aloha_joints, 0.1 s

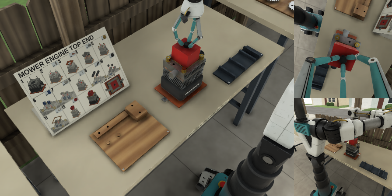R joints 104 49 -96 126 98 -89 93, 481 -159 275, 2 -1 -100, 96 -28 2, 23, tips 0 -18 199, 16 9 199, -14 9 199. Torso joints 401. Base. Camera 36 609 1024, 40 -47 -79, -76 -65 0
[1.821, 0.863, -1.674, 2.201, 1.718, -1.551, 1.616, 0.13, 0.000, -0.018, 0.199, 0.016, 0.009, 0.199, -0.014, 0.009, 0.199, 0.401, 0.000, 0.000, 0.000]

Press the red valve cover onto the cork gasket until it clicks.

[1.820, 0.862, -1.675, 2.200, 1.718, -1.551, 1.616, 0.20, 0.000, -0.025, 0.199, 0.022, 0.013, 0.199, -0.022, 0.012, 0.199, 0.401, 0.000, 0.000, 0.000]
